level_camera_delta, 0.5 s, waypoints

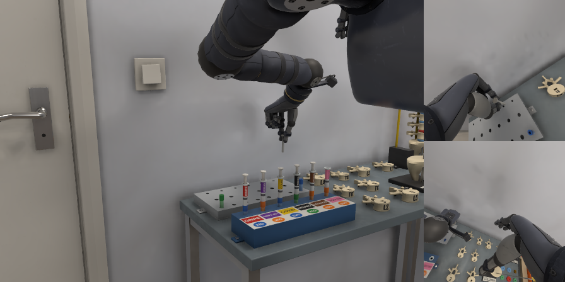R 376 -70 1022, 0 100 0, -31 0 95, 96, tips 15 -12 123, 21 106 124, 4 106 125, -13 107 122, -28 104 102. L 205 220 1073, -3 100 5, 46 6 -89, 0, tips 15 -35 124, 16 -54 126, 6 -44 67, -10 -41 60, -21 -40 54. Camera 367, 0 21 98, 100 2 0

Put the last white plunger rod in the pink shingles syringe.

R500499500500500500500 L573489374499500500500t501494499i501507498m500500500r500500500l500500500
